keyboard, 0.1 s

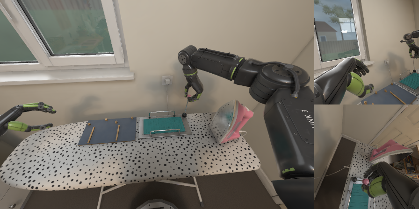R 172 394 487, -29 95 8, 91 30 -28, 10, tips 15 35 124, 21 69 125, 4 52 123, -13 58 122, -28 60 109. L -408 337 282, 64 63 44, -6 60 -79, 36, tips 15 -22 124, 21 -73 126, 4 -72 125, -13 -73 121, -28 -75 109. Base. Head -6 43. Camera 1433, 0 68 73, 100 0 0

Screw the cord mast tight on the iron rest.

R> q13 z19 index 0 -1 -1 middle 0 3 0 ring 0 3 1 little 1 0 0
